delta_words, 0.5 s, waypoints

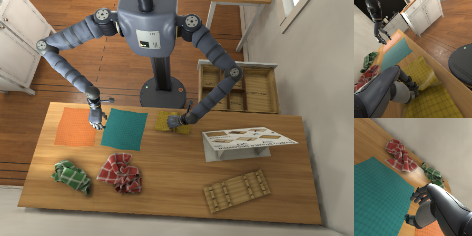R -443 984 283, 0 100 -3, -14 -3 -99, 39, tips 15 20 125, 21 73 125, 4 74 125, -13 74 122, -28 76 109. L -11 1041 300, -2 100 0, 99 2 -13, 0, tips 14 -35 125, 22 -49 125, 4 -51 126, -12 -47 122, -28 -49 109. Base. Camera 1202, 1 95 30, 100 -1 0

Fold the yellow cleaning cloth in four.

R near 1 close 1t500500500i500500500m500500499r500500500l500500500 L right 1 up 8 away 1 tipaway 0t502481494i498509496m500505498r500499500l500500500 B500500500
